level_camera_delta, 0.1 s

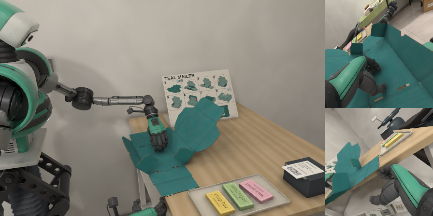R -81 647 781, 6 22 97, 100 0 -6, 68, tips 15 5 124, 21 89 125, 4 85 125, -13 90 122, -27 89 109. L -68 608 1120, -1 100 -1, -34 1 94, 43, tips 16 -18 123, 21 -75 125, 4 -76 125, -13 -77 122, -27 -79 109. Base. Camera 624, -2 35 94, 100 5 0

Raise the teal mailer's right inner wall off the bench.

R502468504497496500502t500500500i500500500m500505500r500500500l500502499 L498513501500500501485t500497500i500501500m500500501r500500500l500500500
